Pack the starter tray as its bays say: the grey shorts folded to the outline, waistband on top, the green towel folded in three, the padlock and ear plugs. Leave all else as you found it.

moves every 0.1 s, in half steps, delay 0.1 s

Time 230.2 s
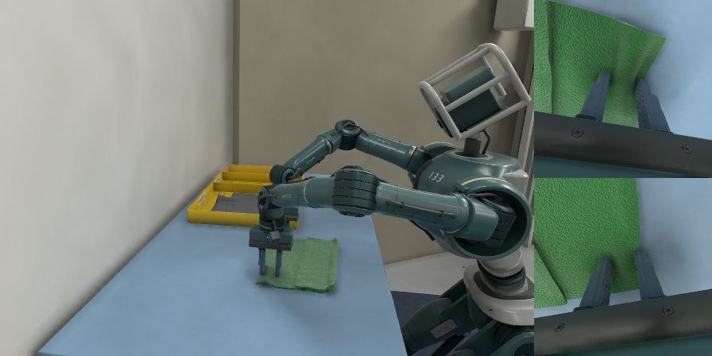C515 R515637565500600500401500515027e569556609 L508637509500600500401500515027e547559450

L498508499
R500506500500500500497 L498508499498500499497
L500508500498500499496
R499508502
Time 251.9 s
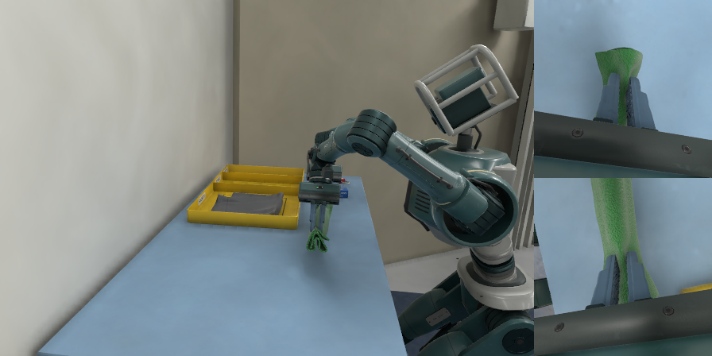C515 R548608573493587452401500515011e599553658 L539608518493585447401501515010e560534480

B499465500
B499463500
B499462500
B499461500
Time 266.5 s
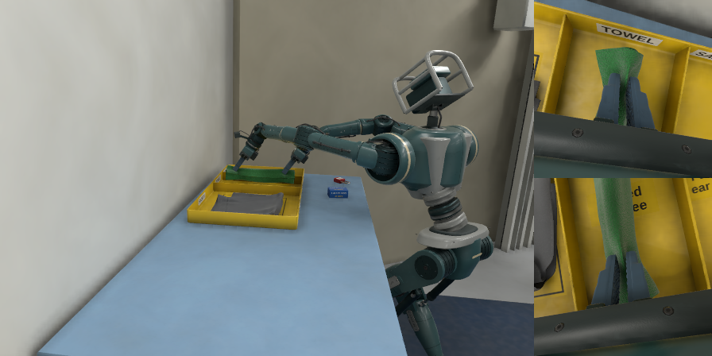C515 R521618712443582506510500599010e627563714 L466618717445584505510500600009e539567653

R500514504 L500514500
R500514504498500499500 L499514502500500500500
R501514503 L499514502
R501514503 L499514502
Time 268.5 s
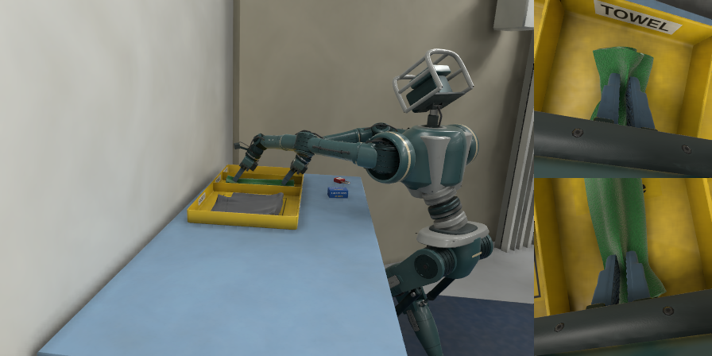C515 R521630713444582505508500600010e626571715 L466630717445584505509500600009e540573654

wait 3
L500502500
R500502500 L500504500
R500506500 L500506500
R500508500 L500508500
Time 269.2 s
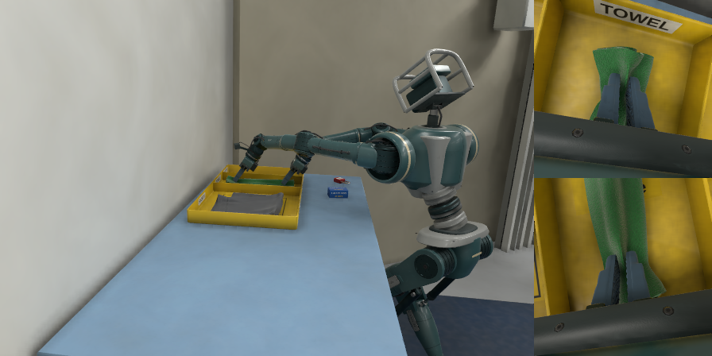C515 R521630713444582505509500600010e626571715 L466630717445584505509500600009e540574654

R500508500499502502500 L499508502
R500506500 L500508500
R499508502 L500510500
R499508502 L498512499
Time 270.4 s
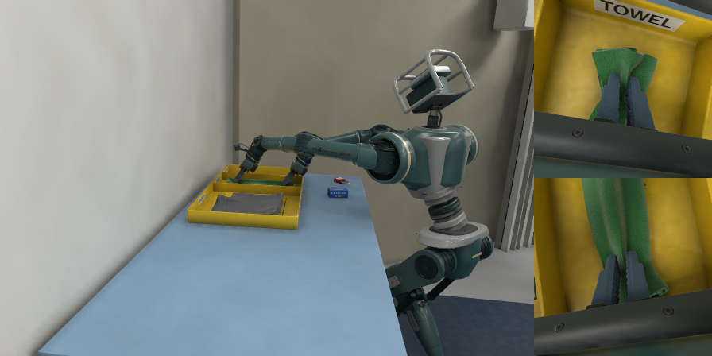C515 R521632713443582505509500600010e626573715 L466631717445583505509500600009e539575654

hold
R500500500
hold
hold
hold
R500500500
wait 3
R499502502500500500510 L500504500500500500510
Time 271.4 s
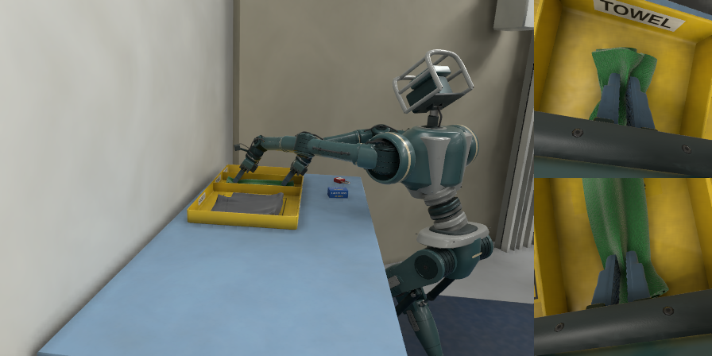C515 R521631713443582505509500600010e626573715 L466632717445583505509500600009e540575654

R499502502500500500504 L500504500500500500505
R500502500500500500505
L498502499
R500500500500500500505 L498502499500500500508
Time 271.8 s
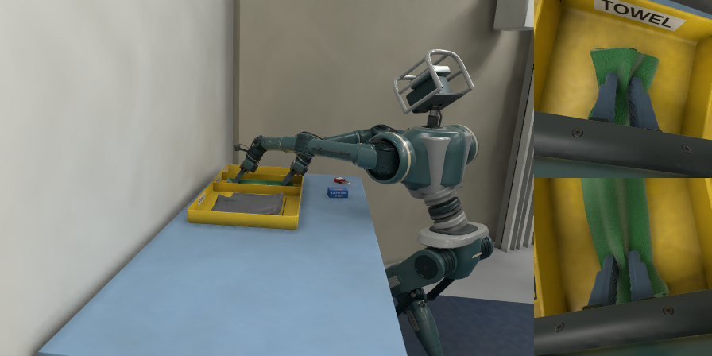C515 R521632713443582505509500600018e626573716 L466632717445583505509500600015e539575654

hold
hold
hold
R500500500500500500505 L500500500500500500504
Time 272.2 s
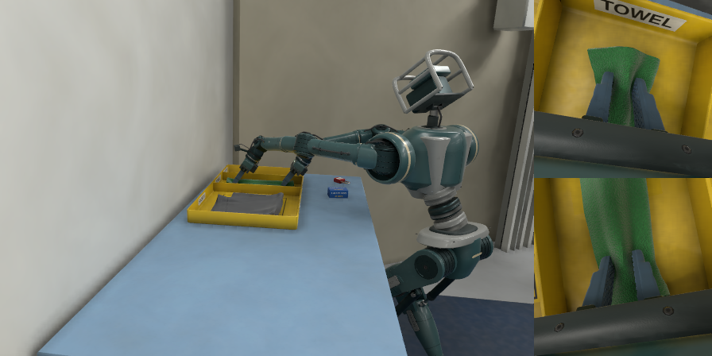C515 R521632713443582505509500600023e626573716 L466632717445583505509500600023e539575654

hold
R500502500500500500504 L499500502500500500505
hold
R500502500500500500505 L500502500501500498504
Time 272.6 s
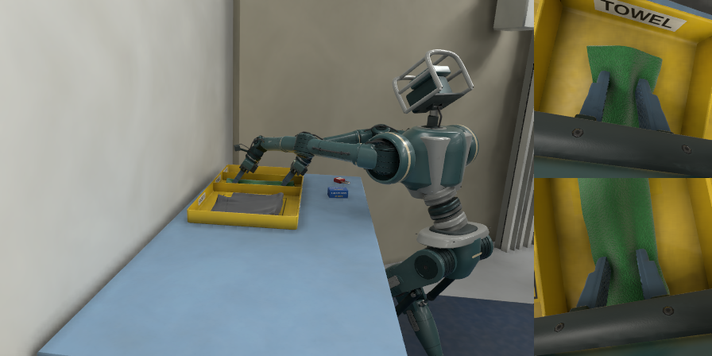C515 R521632713443582505509500600032e626573716 L466632717445583505508500600032e539575654

hold
R500500500500500500504 L500500500500500500505
hold
R499500502500500500505 L500500500500500500504
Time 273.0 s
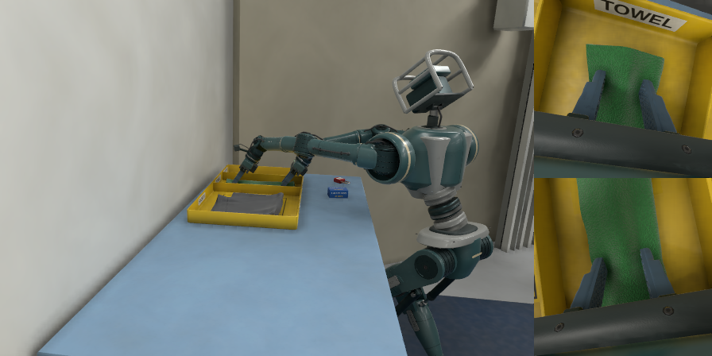C515 R521632713443582505509500600041e627573716 L466632717446584505508500600041e539575654

hold
R498500499500500500504 L500500500500500500505
hold
hold
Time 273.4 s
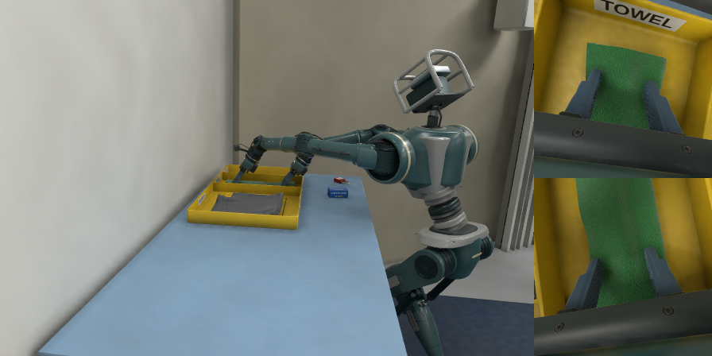C515 R521632713443582505509500600050e626573716 L466632717445584505508500600050e539575654

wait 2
R501498498 L500496500
R502492496 L502488501
R503478499 L503476499
R504464500 L505464498501500498500
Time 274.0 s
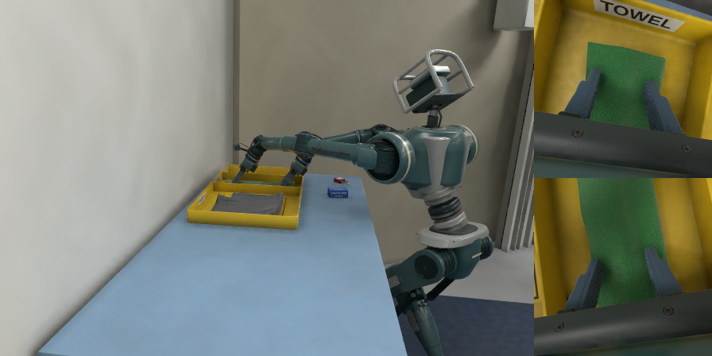C515 R521631713443582505509500600050e626573716 L466631717445584505509500600050e539574654

R507456499501500498500 L506456496
R510454498 L509450495
R512454499500500500500 L511450492
R513452500 L511450490
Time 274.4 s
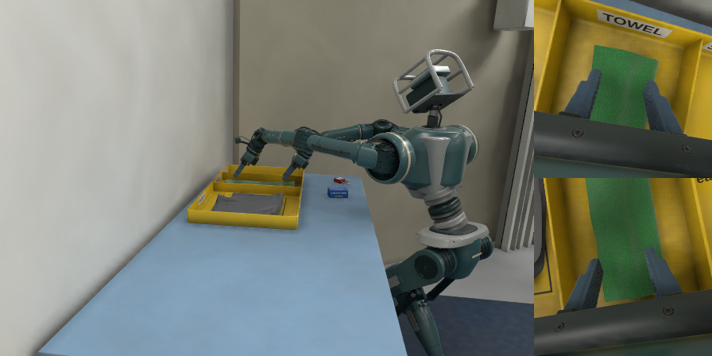C515 R523623712443582505509500600050e628567717 L467622716446584505509499600050e538569651

R517454501501500503500 L512452488
R521456503 L514452489
R524456505 L516452485e496462476
R529456505 L517454484e497462474
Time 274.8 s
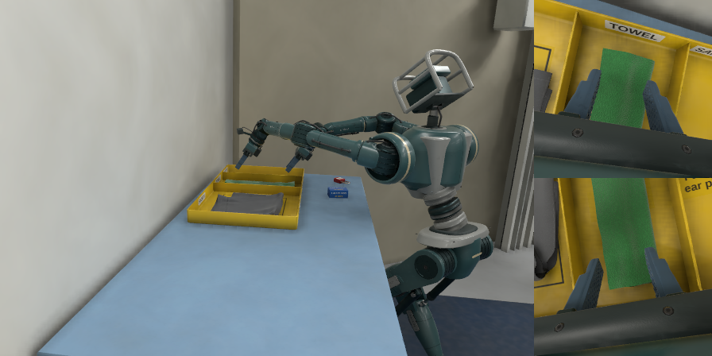C515 R526613713442581506509500600050e632559721 L470612714446584505509499600050e536563646

R532458507499500502500 L518454480e494470471
R534460507 L521456479e493474468
R538460509 L521456475
R540462508502500501500 L521456475
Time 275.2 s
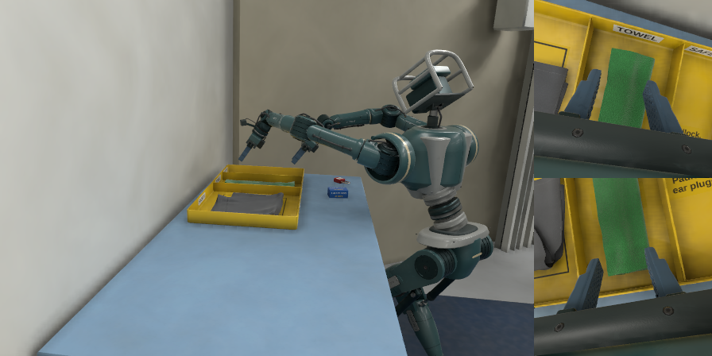C515 R533604714441581505509500600050e638552727 L474602710446584505509499600050e535556640

R538468509 L520460476
R534472507 L519468478
R525480508 L515480483
R515488505 L509486491
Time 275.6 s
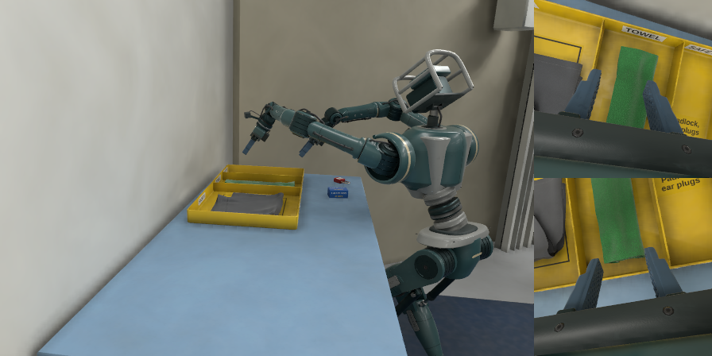C515 R541597716440580506509499600050e646545731 L479594705446584505509499600050e534551632

R508498502 L504494495
R502500501
R500500500499500502500
hold
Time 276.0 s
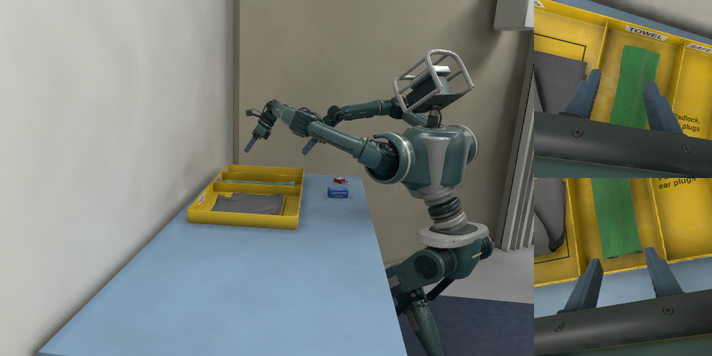C515 R543595716441580506509499600050e648544732 L480592703446584505509499600050e534550631

hold
R503504499
R507508495500500504503
R513512491502500510500
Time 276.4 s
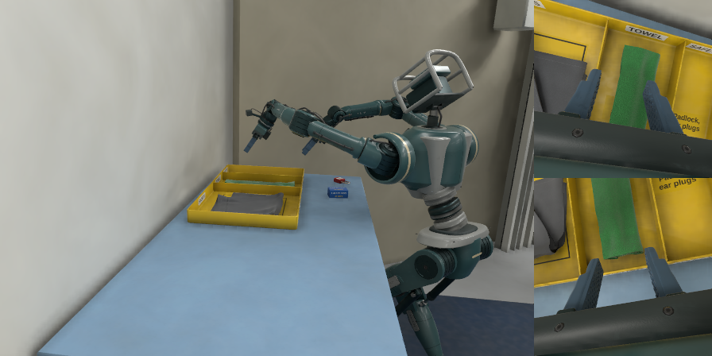C515 R543595716440580505509500600050e648544733 L480592703446584505509499600050e534550631

R517516488503500512500
R519518487502500514500
R520520485499500515503
R522520486499500515500
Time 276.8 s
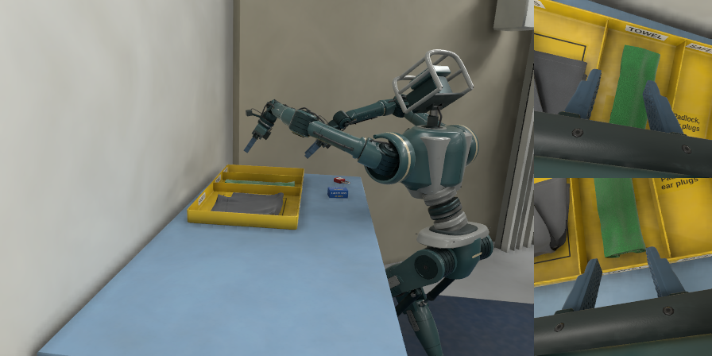C515 R546599714433574506509499600053e652541735 L480592703446584505509499600050e534550631

R523522484502500514500
R523522484502500514500
R522520486502500514504e512506512
R522520486499500515500e511518519
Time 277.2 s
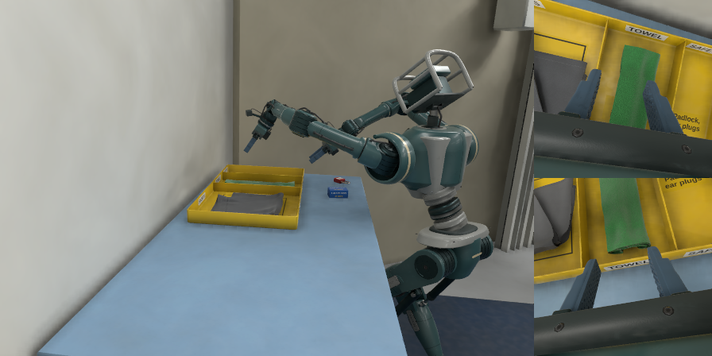C515 R551603711426566507509499600056e656540737 L480592703446584505509499600050e534550631

R519518487500500513500
R514514489501500512500
R510508494501500507500
hold
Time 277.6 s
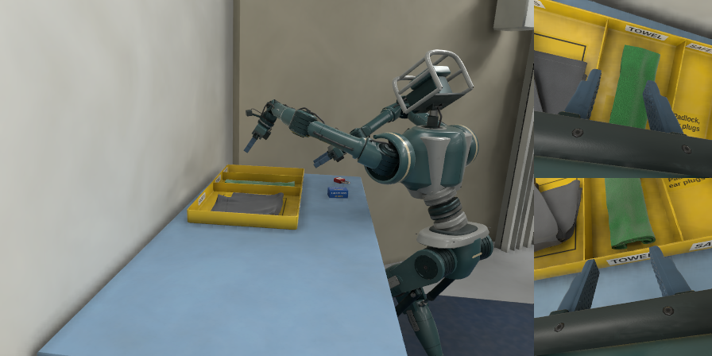C515 R555607708419559507509500600060e658544741 L480592703446584505509499600050e534550631

hold
hold
R497500501 L499502502
R495500502500500500494 L499506506499500502494
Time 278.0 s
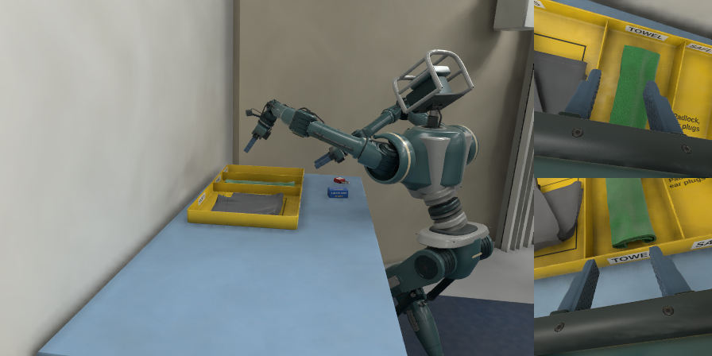C515 R556607707419558507509500600060e658546742 L480592703446584505509499600050e534550631

R490502506499500497500 L499514511
R487502509500500496488 L498520514500500500492
R483502512501500494500 L496526518500500500500
R479504512499500493491 L498532523500500500491
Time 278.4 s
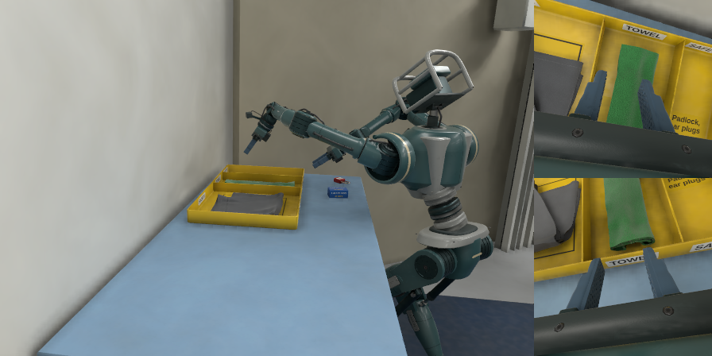C515 R553607709420560507509500600046e657545741 L479595706446584505509500600038e534551633

R474504517499500493500e484484479 L496536527
R473504516500500491490 L495538529499500502492
R473504516500500491500 L496538527
R472504513498500490491 L497536525499500502491
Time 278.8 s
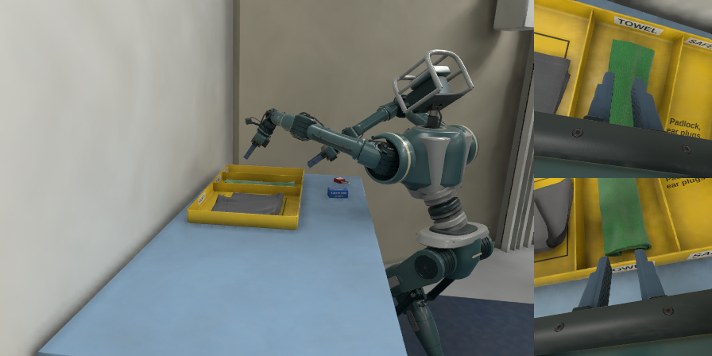C515 R548608712424564507509500600028e653542736 L478603711445584504508500600021e535555639

R471506515498500490500 L496534522
R471506515500500491490 L496532522501500503494e508512524
R473508514500500491500 L497532521
R473508514499500493497 L498530519500500500495
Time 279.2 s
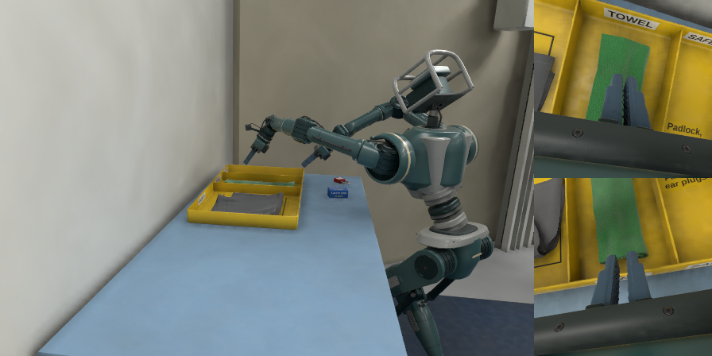C515 R542609715428570506509500600009e649543733 L478610716444583504508500600004e536559645

R472510513499500493500 L497528516500500500500
R469510514500500491500 L497526516
R467514513500500491500 L496524513
R465520512499500493495 L498522514
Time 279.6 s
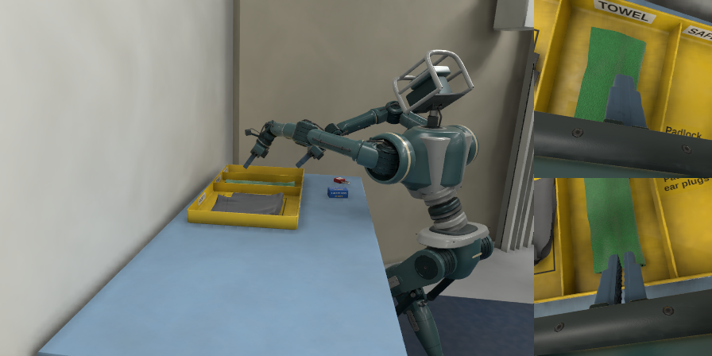C515 R536611718433574506509500600005e644549732 L477616720444583504508500600000e538563649

R464526511499500493500 L498522514
R464528511499500493500 L496520513
R467532509499500493500 L497520512
R472534509499500493500 L498520508
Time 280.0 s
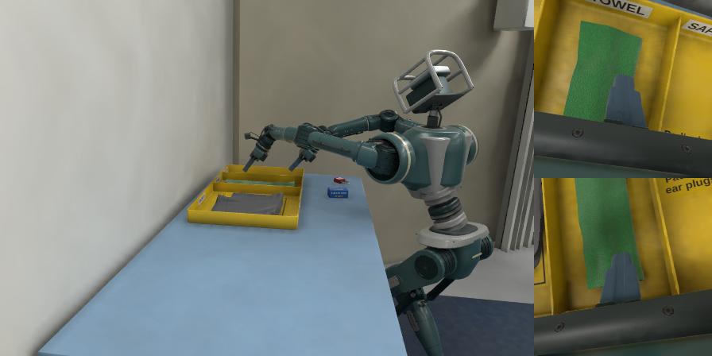C515 R528617721437578505508500600000e637558728 L476620723444583504508500600000e540566653

R478536505501500494500 L499524506
R483536503500500496500 L496526503
R488536501 L499528502
R492534503 L500530500
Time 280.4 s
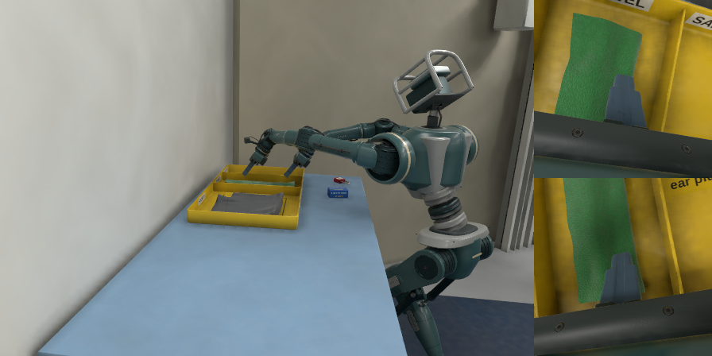C515 R524625721441581505508500600000e631567722 L476625724444583504508500600000e541570656

R495528502 L500526500
R497524501 L500522500
R500516500 L500516500
R500510500 L500510500
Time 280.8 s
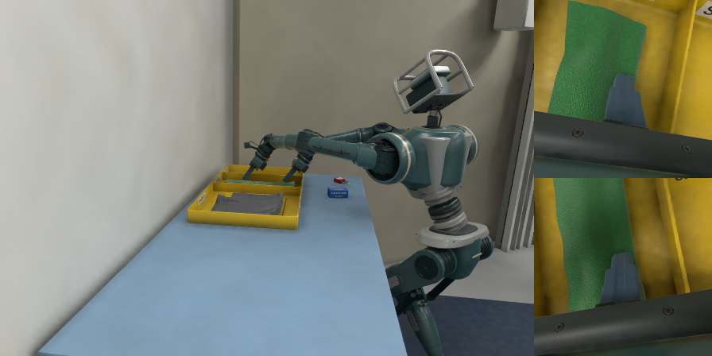C515 R523631722441580505508500600000e629572721 L476631724444583504508500600000e541573656

R499504502
R499502502501500498500
R500500500
hold
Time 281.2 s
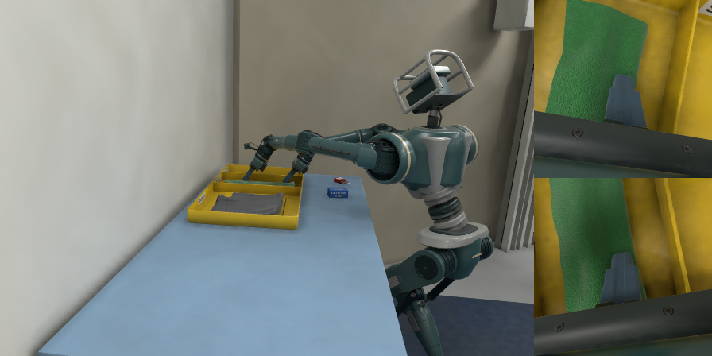C515 R523632722441581505508500600000e629573720 L476631724444583504508500600000e541573656

hold
L500502500
R500502500
L500504500
R500504500
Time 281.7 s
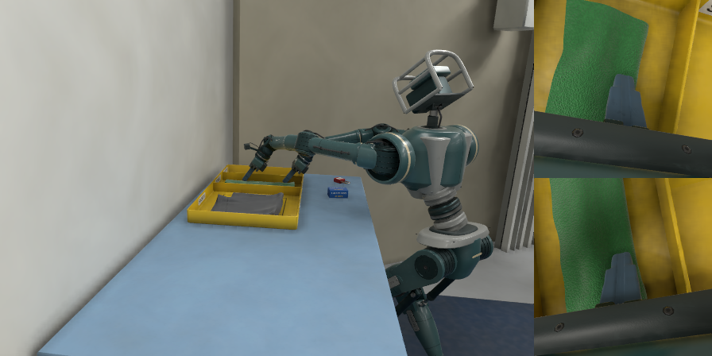C515 R523632722441581505508500600000e629573720 L476632724444583504508500600000e541573656

R500504500 L500504500
R500504500 L500504500
R500504500 L502504501
R499504502 L501504503
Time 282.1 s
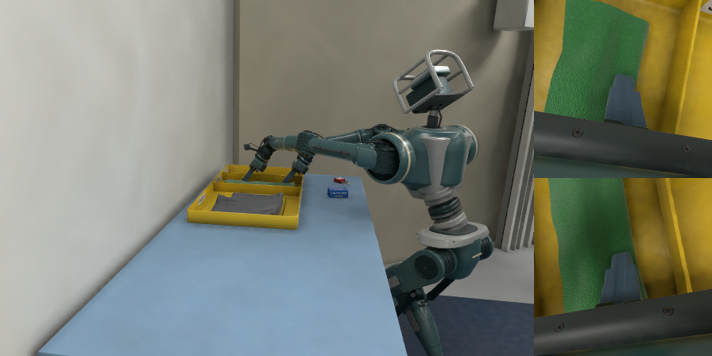C515 R523632722441581505508500600000e629573720 L476632724444583504508500600000e541574656

R500504504 L500504504
R501504507 L501504507
R502502510 L502502510
R501502512 L502502510
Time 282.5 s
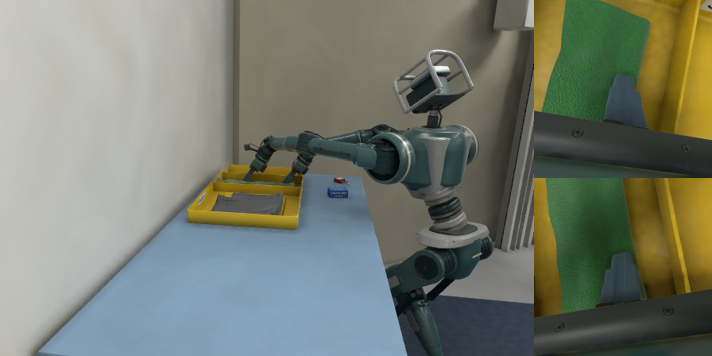C515 R523633722441581505508500600000e629574720 L476633724444583504508500600000e542574657

R501502512 L502502510
R501504512 L501504512
R501502512 L501504512
R501502512 L501504512
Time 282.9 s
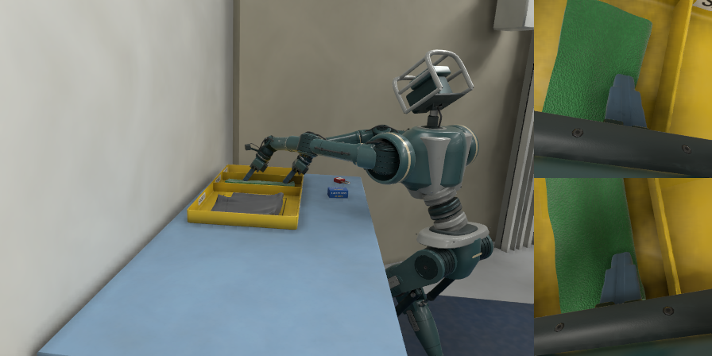C515 R523633725441581505508500600000e629574721 L476633727444583504508500600000e544576660

R501502512 L501502512
R501502512 L501504512
R500502513 L501504512
R501502512 L502504510
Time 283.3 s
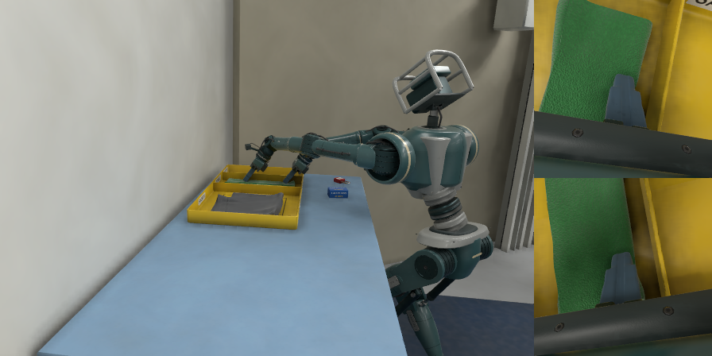C515 R524633727441581505508500600000e630575722 L476633729444582504508500600000e547577664

R500504509 L502504510
R499504506
L500504504
R499502502
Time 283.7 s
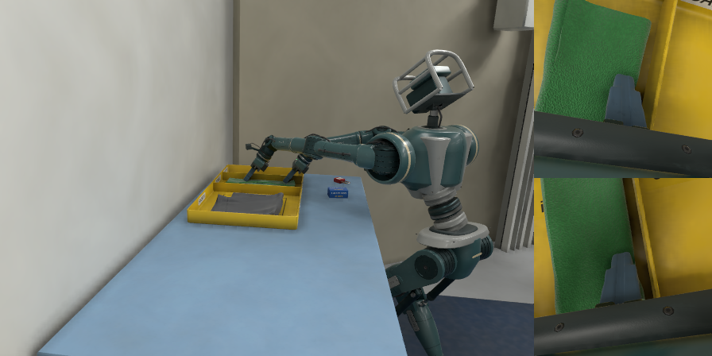C515 R524633729441581505508500600000e630576722 L477633731444582504508500600000e550579667

hold
hold
hold
hold
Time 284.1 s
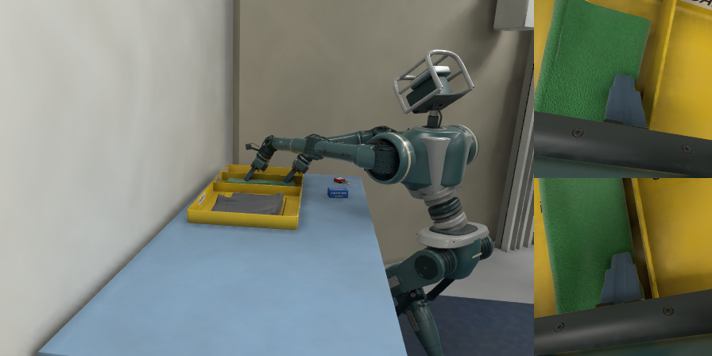C515 R524633729441581505508500600000e630576722 L477633731443582504508500600000e550579667

hold
R500496500 L500498500
R500488500 L502490501
R503474499 L503478499501500498500
R505462498500502500510 L504464495501500498510
